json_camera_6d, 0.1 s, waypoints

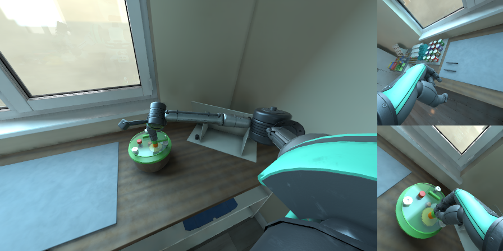R -155 56 610, -4 76 64, -37 -61 70, 0, tips 15 44 124, 24 50 125, 6 50 125, -10 42 58, -22 41 54. L -568 211 123, -2 79 61, 91 27 -32, 21, tips 15 -22 125, 15 -72 125, 7 -43 74, -10 -40 66, -22 -39 60. Base. Head -35 35. Camera 611, 3 -79 -61
{"right": {"position": [-0.155, 0.056, 0.610], "rotation": [-0.930, 0.209, -0.304, -0.367, -0.611, 0.702], "gripper": 0.000, "thumb": [0.015, 0.044, 0.124], "index": [0.024, 0.050, 0.125], "middle": [0.006, 0.050, 0.125], "ring": [-0.010, 0.042, 0.058], "little": [-0.022, 0.041, 0.054]}, "left": {"position": [-0.568, 0.211, 0.123], "rotation": [0.423, -0.543, 0.726, 0.906, 0.274, -0.323], "gripper": 0.021, "thumb": [0.015, -0.022, 0.125], "index": [0.015, -0.072, 0.125], "middle": [0.007, -0.043, 0.074], "ring": [-0.010, -0.040, 0.066], "little": [-0.022, -0.039, 0.060]}, "base": [0.000, 0.000, 0.000], "head": [-0.605, 0.610]}

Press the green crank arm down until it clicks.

{"right": {"position": [-0.156, 0.065, 0.618], "rotation": [-0.929, 0.207, -0.306, -0.367, -0.608, 0.704], "gripper": 0.000, "thumb": [0.016, 0.054, 0.120], "index": [0.022, 0.045, 0.123], "middle": [0.006, 0.045, 0.122], "ring": [-0.010, 0.043, 0.057], "little": [-0.022, 0.042, 0.052]}, "left": {"position": [-0.568, 0.211, 0.124], "rotation": [0.415, -0.544, 0.729, 0.909, 0.268, -0.318], "gripper": 0.020, "thumb": [0.015, -0.022, 0.125], "index": [0.015, -0.071, 0.125], "middle": [0.007, -0.043, 0.075], "ring": [-0.010, -0.040, 0.066], "little": [-0.021, -0.039, 0.060]}, "base": [0.000, 0.000, 0.000], "head": [-0.609, 0.605]}
